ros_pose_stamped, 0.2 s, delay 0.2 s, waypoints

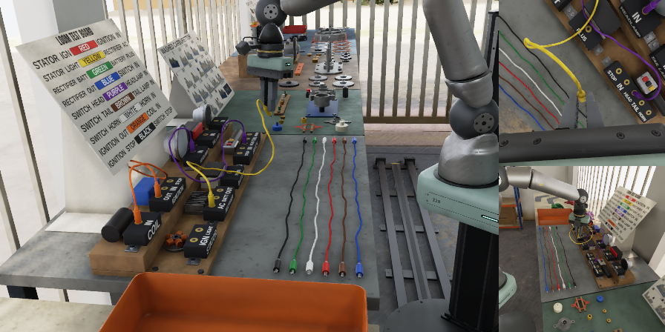R 427 -334 181, 11 1 -99, 9 -100 0, 10. Base. Camera 1241 560 527, -59 -71 -39, -75 65 -5
pose: {position: {x: 0.4272, y: -0.3341, z: 0.1810}, orientation: {x: -0.997, y: -0.047, z: -0.055, w: 0.002}}
gripper: {position: 0.0102}
base: {forward: 0.0000, left: 0.0000, turn_left: 0.000}

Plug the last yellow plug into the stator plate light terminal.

pose: {position: {x: 0.5180, y: -0.2881, z: 0.1884}, orientation: {x: -0.988, y: 0.023, z: -0.153, w: -0.001}}
gripper: {position: 0.0000}
base: {forward: -0.0001, left: -0.0001, turn_left: 0.000}
